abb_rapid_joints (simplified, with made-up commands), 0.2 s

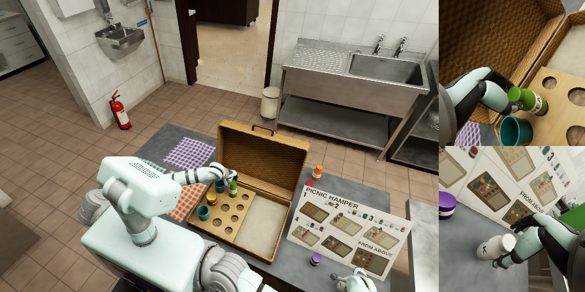R joints -29 85 -6 87 77 -21 30, 296 -648 898, 0 0 -100, 92 -39 0, 70, tips 12 -2 105, 18 81 105, 3 81 106. L joints 52 12 -50 76 44 -78 65, 537 -44 930, 2 -3 -100, -94 34 -2, 24, tips 11 -20 104, 16 -58 105, 3 -55 105. Torso joints 347. Base. Camera -158 -328 1944, 64 32 -70, 41 -91 -5
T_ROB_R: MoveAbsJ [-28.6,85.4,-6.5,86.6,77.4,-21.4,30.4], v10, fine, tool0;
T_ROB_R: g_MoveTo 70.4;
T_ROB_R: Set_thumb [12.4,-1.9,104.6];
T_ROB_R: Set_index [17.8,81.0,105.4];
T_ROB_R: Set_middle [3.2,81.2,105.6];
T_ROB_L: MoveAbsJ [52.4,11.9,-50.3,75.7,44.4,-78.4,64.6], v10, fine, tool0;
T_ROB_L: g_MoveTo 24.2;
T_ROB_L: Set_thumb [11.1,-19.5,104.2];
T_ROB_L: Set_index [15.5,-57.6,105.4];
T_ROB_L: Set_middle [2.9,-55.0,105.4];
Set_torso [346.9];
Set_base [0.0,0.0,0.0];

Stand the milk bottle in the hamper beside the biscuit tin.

T_ROB_R: MoveAbsJ [-28.7,85.2,-6.4,86.7,77.0,-21.4,30.6], v10, fine, tool0;
T_ROB_R: g_MoveTo 70.7;
T_ROB_R: Set_thumb [12.4,-1.9,104.5];
T_ROB_R: Set_middle [3.2,81.0,105.6];
T_ROB_L: MoveAbsJ [52.4,11.9,-50.2,75.7,44.4,-78.5,64.7], v10, fine, tool0;
T_ROB_L: g_MoveTo 8.7;
T_ROB_L: Set_thumb [14.3,-51.4,91.3];
T_ROB_L: Set_index [16.3,-34.1,96.3];
T_ROB_L: Set_middle [3.9,-45.0,101.2];
